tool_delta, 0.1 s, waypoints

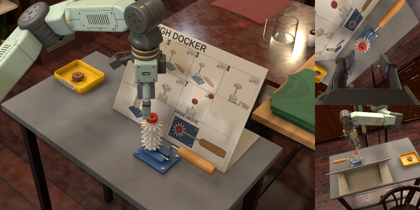R -19 701 852, 1 100 0, 4 0 -100, 68. Camera 1723, 1 64 77, 100 -1 0

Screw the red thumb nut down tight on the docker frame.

R470533490500500499512
